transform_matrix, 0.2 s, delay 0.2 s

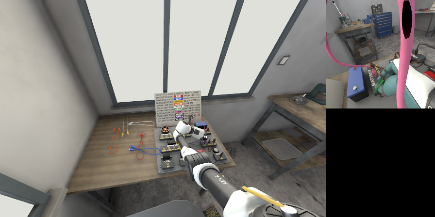R 544 -443 56, 49 -49 -72, -70 -71 0, 2, tips 15 34 125, 16 57 125, 6 44 75, -10 40 66, -21 39 59. Base. Camera 66 -8 740, 76 -20 -62, -25 -97 1
matrix: 0.510 -0.705 0.493 0.544 -0.505 -0.710 -0.491 -0.443 0.696 0.001 -0.718 0.056; gripper: 0.002; thumb: 0.015 0.034 0.125; index: 0.016 0.057 0.125; middle: 0.006 0.044 0.075; ring: -0.010 0.040 0.066; little: -0.021 0.039 0.059
base: 0.000 0.000 0.000

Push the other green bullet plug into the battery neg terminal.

matrix: 0.510 -0.705 0.492 0.547 -0.505 -0.709 -0.492 -0.446 0.696 0.002 -0.718 0.057; gripper: 0.000; thumb: 0.014 0.040 0.124; ring: -0.010 0.040 0.065
